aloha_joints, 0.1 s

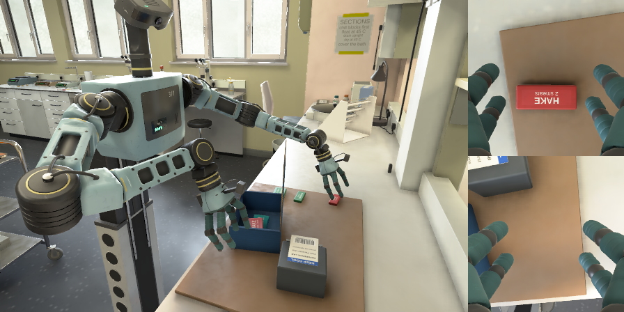R joints 55 62 -71 135 -136 85 -15, 428 -196 166, 44 -4 -90, -8 -100 0, 69, tips 19 -43 131, 19 42 131, -19 43 131, -19 -43 131. L joints 53 42 -59 59 -116 50 -88, 661 348 65, 49 -9 -87, -17 -99 0, 88, tips 19 53 132, 19 -52 132, -19 -51 132, -19 51 132. Torso joints 857. Base. Camera 656 -753 608, -35 87 -36, 93 37 -1
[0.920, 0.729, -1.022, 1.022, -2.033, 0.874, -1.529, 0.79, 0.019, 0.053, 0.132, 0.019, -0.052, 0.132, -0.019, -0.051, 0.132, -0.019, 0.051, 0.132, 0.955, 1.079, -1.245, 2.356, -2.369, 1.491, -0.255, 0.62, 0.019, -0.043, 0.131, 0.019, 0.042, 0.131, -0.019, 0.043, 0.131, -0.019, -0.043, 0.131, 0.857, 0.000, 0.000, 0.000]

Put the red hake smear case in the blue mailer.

[0.913, 0.657, -1.029, 0.893, -2.022, 0.811, -1.591, 0.83, 0.019, 0.055, 0.132, 0.019, -0.054, 0.131, -0.019, -0.054, 0.131, -0.019, 0.054, 0.131, 0.954, 1.079, -1.245, 2.357, -2.369, 1.492, -0.254, 0.62, 0.019, -0.043, 0.131, 0.019, 0.043, 0.131, -0.019, 0.043, 0.131, -0.019, -0.043, 0.131, 0.857, 0.000, 0.000, 0.000]
